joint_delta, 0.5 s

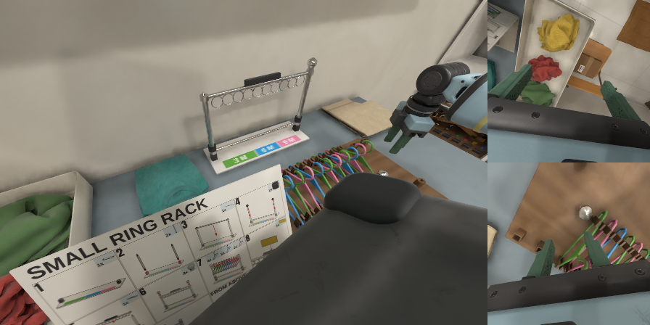R joints 131 111 -100 91 86 -91 -60, 261 -706 138, 0 0 -100, -65 76 0, 47. L joints 48 124 11 106 132 -107 21, 314 443 461, 0 0 -100, 0 100 0, 110. Torso joints 376. Base. Head -37 47. Camera 188 -49 538, 54 -41 -73, -61 -80 0

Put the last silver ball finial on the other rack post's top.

R493566421571479583275500 L499499499502499502501500 T501 B500500500
